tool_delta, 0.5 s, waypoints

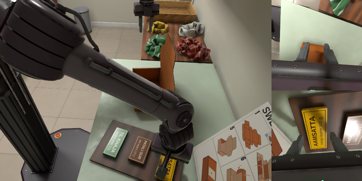R 119 595 318, 7 98 20, -93 0 36, 67. L 53 416 891, 1 100 -4, 99 0 15, 36. Base. Camera 641, 1 68 74, 100 -1 0

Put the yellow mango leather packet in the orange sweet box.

R504500521501500500500 L500500499 B500500500
